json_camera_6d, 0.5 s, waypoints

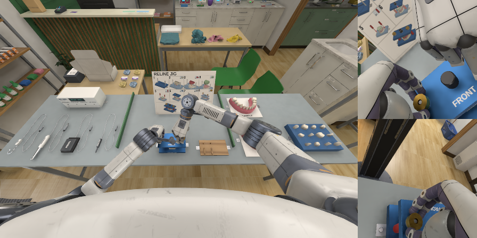R 22 111 683, 1 59 81, -46 72 -52, 20, tips 15 30 124, 24 64 125, 6 65 125, -10 41 64, -21 40 58. L -104 112 682, 0 58 81, -11 81 -58, 21, tips 15 -28 124, 24 -64 126, 6 -63 125, -10 -40 65, -21 -39 59. Base. Head 0 54. Camera 713, 0 -58 -81
{"right": {"position": [0.022, 0.111, 0.683], "rotation": [0.887, 0.370, -0.275, -0.461, 0.721, -0.518], "gripper": 0.020, "thumb": [0.015, 0.030, 0.124], "index": [0.024, 0.064, 0.125], "middle": [0.006, 0.065, 0.125], "ring": [-0.010, 0.041, 0.064], "little": [-0.021, 0.040, 0.058]}, "left": {"position": [-0.104, 0.112, 0.682], "rotation": [0.994, 0.093, -0.061, -0.111, 0.807, -0.580], "gripper": 0.021, "thumb": [0.015, -0.028, 0.124], "index": [0.024, -0.064, 0.126], "middle": [0.006, -0.063, 0.125], "ring": [-0.010, -0.040, 0.065], "little": [-0.021, -0.039, 0.059]}, "base": [0.000, 0.000, 0.000], "head": [0.002, 0.949]}

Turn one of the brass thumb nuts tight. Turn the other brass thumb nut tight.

{"right": {"position": [0.023, 0.112, 0.683], "rotation": [0.207, 0.793, -0.573, -0.978, 0.169, -0.120], "gripper": 0.004, "thumb": [0.017, 0.051, 0.117], "index": [0.022, 0.052, 0.121], "middle": [0.006, 0.052, 0.120], "ring": [-0.010, 0.041, 0.058], "little": [-0.020, 0.041, 0.054]}, "left": {"position": [-0.103, 0.113, 0.681], "rotation": [0.615, 0.639, -0.462, -0.789, 0.499, -0.359], "gripper": 0.003, "thumb": [0.017, -0.051, 0.117], "index": [0.022, -0.049, 0.121], "middle": [0.006, -0.053, 0.121], "ring": [-0.010, -0.040, 0.059], "little": [-0.020, -0.040, 0.055]}, "base": [0.000, 0.000, 0.000], "head": [0.003, 0.948]}
